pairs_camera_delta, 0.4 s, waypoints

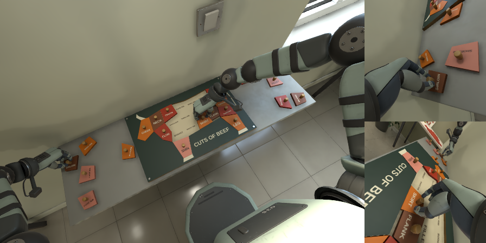R 81 -18 682, 5 48 88, -96 27 -9, 17, tips 13 18 104, 13 57 105, 5 36 62, -9 34 55. L -446 156 643, 6 42 90, -41 84 -37, 3, tips 12 -27 105, 14 -49 106, 5 -36 60, -8 -34 53. Base. Camera 649, -6 -42 -91

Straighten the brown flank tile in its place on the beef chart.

R: position x=+3 y=-14 z=-23 rotation rx=+0.8 ry=+2.6 rz=+5.9 grip=-3 thumb thumb_x=+0 thumb_y=+4 thumb_z=+0 index index_x=-1 index_y=+0 index_z=+0 middle middle_x=+0 middle_y=+0 middle_z=+0 ring ring_x=+0 ring_y=+0 ring_z=+0 | L: position x=+0 y=+0 z=+0 grip=-3 thumb thumb_x=+2 thumb_y=-4 thumb_z=-1 index index_x=+0 index_y=+2 index_z=-1 middle middle_x=+0 middle_y=+0 middle_z=+0 ring ring_x=+0 ring_y=+0 ring_z=+0 | base forward=+0 left=+0 turn_left=+0.0
